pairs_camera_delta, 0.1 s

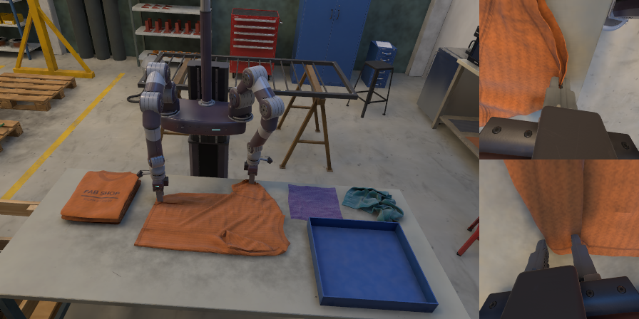R -396 184 1604, -6 81 59, 11 59 -80, 36. L 65 115 1740, -5 81 58, 5 -58 81, 4. Base. Camera 1952, 5 -81 -58

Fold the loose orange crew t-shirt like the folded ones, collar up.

R: position x=-1 y=+10 z=+6 rotation rx=+0.0 ry=-0.7 rz=-0.5 | L: position x=+0 y=+0 z=+0 grip=+2 | base forward=+0 left=+0 turn_left=+0.0
